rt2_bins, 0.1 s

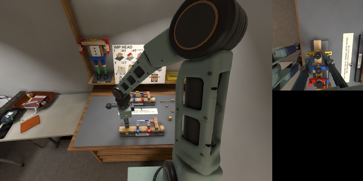R 342 187 992, 0 -1 -100, 98 22 0, 33. Base. Camera 3 134 1587, 73 -2 -68, -2 -100 0

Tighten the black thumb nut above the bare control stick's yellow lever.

0 128 128 127 129 128 173 194 128 128 128
